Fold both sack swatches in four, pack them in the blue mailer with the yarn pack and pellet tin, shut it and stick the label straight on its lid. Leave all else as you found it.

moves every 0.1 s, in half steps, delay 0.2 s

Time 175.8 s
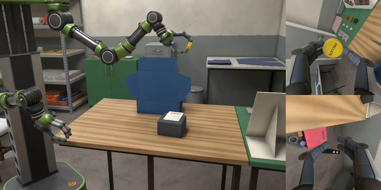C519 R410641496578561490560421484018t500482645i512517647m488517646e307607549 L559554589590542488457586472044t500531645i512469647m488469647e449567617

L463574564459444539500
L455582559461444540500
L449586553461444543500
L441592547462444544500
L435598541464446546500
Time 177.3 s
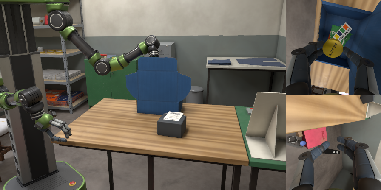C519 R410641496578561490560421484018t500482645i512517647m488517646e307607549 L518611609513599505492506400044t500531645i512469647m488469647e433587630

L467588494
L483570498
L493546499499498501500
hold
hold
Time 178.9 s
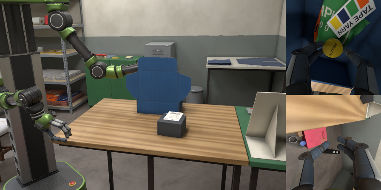C519 R410641496578561490560421484018t500482645i512517647m488517646e307607549 L513641607499600500501500400045t500531645i512469647m488469647e427592631

Lt500503500i500496500m500496500
Lt500504500i500496500m500496500
Lt500504500m500496500
hold
hold
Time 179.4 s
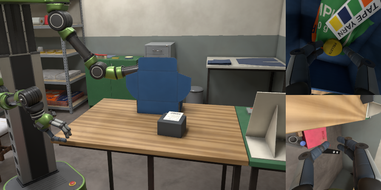C519 R410641496578561490560421484018t500482645i512517647m488517646e307607549 L513643607500600500501500400053t500535645i512465647m488465647e427592631

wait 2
R494500495503502500500t500493500i500507500m500507500 L497478500t500492500i500509500m500509500
R491504489507504498500 L497454500t500488500i500512500m500512500
R488506481510504498500i500506500 L497422500t500492500i500507500m500508500
R486508477513506498500 L500398500t500496499i500504499m500504499
R482510473515508498500 L504376501499500499500t500497500i500503500m500504500
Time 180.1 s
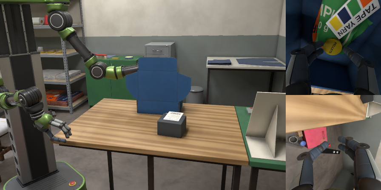C519 R409641495578561491559421482029t500476645i512522647m488522647e307607548 L513640607500600500501500400041t500530646i512472647m488471647e427592631

R480512471518508498500 L510360504498500496500t500497499i500503499m500503499
R477512466521510495500 L527354509497500486500t500493499i500506499m500506499
R476514464522510493500 L543354512493500478500t500499500i500501500m500501500
R473514462525512493500 L554356514492502471500t500496499i500504499m500504499
R470514459528514493500 L559358513491504465500t500502501i500499501m500499501
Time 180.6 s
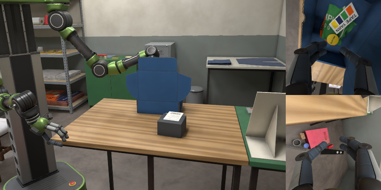C519 R406643490579561493557423472032t500475645i512524647m488524647e308606546 L515619608502600499501499400032t500525645i512476646m488476646e431589631

R470514459528514493500 L556356507492508461500
R468514460529514492500 L552354502494510459500
R470514462529514492500 L546352494495514458500i500499500
R469512463531514490500 L539352484497518456500
R470512467531514490500 L530356467498522455500
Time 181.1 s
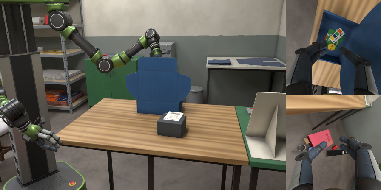C519 R401646482582558497550428452032t500475645i512524647m488524647e308605541 L528589610527596493497494400031t500525645i512477647m488476647e440581633

R469512469531514490500 L520360448499528453500
R472510472531514490500 L506376422501536455500
R472510472532512489500 L494392400502542459500
R473510473532512489500 L480422379504546463500
R475508474532512489500 L471450365506548470500
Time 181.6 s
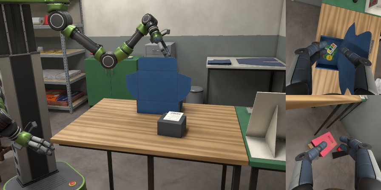C519 R396649476585553500541435435032t500475645i512524647m488524647e308605537 L534564603550586486481496402031t500525645i512476647m488476647e445575631

R475508474529514489500 L461482359505548477500
R473508476529514489500 L452504356505548483500
R472506477529514489500 L447526360502548489500
R472506477531512490500 L444540363504546493500
R472506477532512489500 L443554370501544496500
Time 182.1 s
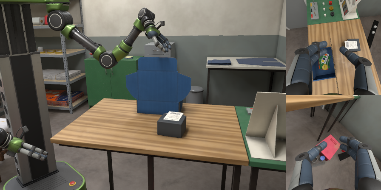C519 R392650471589546503530448420032t500475645i512524647m488524647e308603531 L529555577559575472451505413031t500525645i512476647m488476647e445573621

R472506477532514489500 L442562374501542499500
R471504476529514489500 L438572381499540501500
R469504475529514489500 L435578384496540504500
R466504475529514489500 L434584391495538506500
R466502472529514489500 L433590396493536507500
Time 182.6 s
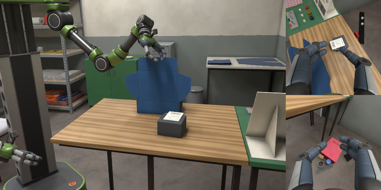C519 R387652467592539504519464409032t500475645i512524647m488524647e307601526 L518565552551574456429508431031t500525645i512476647m488476647e440577611

R465502473528514490500 L432596403492534512500
R465502473528514490500 L432602408489530512500
R466502478527514492500 L432608414487528515500
R468502479524512492500 L433612423485524516500
R471500482520512493500 L434616430483520519500
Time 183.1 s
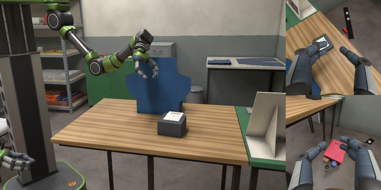C519 R381652461595531502509481402032t500475645i512524647m488524647e305599520 L506583531535574443414501449031t500525645i512476647m488476647e433581606

R472498483517510494500 L436620439481516521500
R477500487515508495500 L442616450481512521500
R480498487515508495500 L449606461483508519500
R483498490511506497500 L459586474487504518500
R485498492508506497500 L469568483491500513500
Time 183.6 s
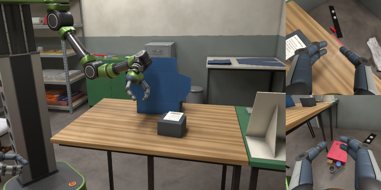C519 R375653457596527499500495400032t500475645i512524647m488524647e303597515 L493605517518571431409486462031t500525645i512476647m488476647e426586604

L481542491
R494498500504502498500
L494508500499500501500
R499498501
R499498501500500500500
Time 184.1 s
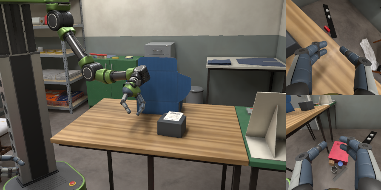C519 R373653456597525497497501400032t500475645i512524647m488524647e303596513 L487618512511567427410476464031t500525645i512476647m488476647e423589605

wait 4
L500498503
hold
hold
R499496501 L500496503
R499488501e501484493 L499488501e504486498
R499476501e501472493 L499476501e503474497
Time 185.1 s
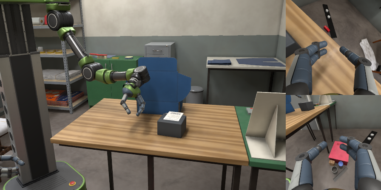C519 R373653456597525497497501400032t500475645i512524647m488524647e303596513 L487618513511567427410475464031t500525645i512476647m488476647e423588605

R499462501e502456491 L497460503e503458497
R500448503e501448496 L497448503e503448497
R500434503e501444501 L497436503e503442497
R500426503e500444506 L499428501e504438498
R499428501e500442503 L499430501e504436498
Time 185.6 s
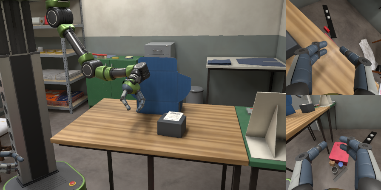C519 R373646455597525497497501400032t500475645i512524647m488524647e303589513 L487611513511567427410475464031t500525645i512476647m488476647e423582605

R499434501e501440499 L499434501e504436498
R499438501e501438496 L499438501e504438498
R499438501e501440496 L499438501e504438498
R500440503e501440496 L500440503e504438498
R499440504e501440496 L500440503e504438498
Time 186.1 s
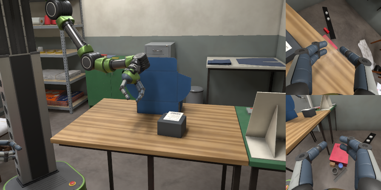C519 R373634455597525497497501400032t500475645i512524647m488524647e302581514 L487600513511567427410475464031t500525645i512476647m488476647e423573605

R499442504e503438494 L499442504e504438498
R497440503e503436494 L497442503e503438497
R499440501e501436493 L497440503e503438497
R499440501e503436494 L499440501e503438497
R499438501e503438494 L499438501e503438497
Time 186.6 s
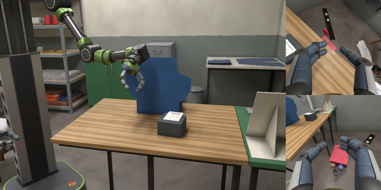C519 R373622455597525497497501400032t500475645i512524647m488524647e302567514 L487587513511567427410475464031t500525645i512476647m488476647e423559605

R500438503e501438496 L499438501e503438497
R500438503e503438494 L499440501e503438497
R500438503e501438496 L499438501e503438497
R499440501e503438494 L499440501e503438497
R499444501e502436491 L499444501e503438497
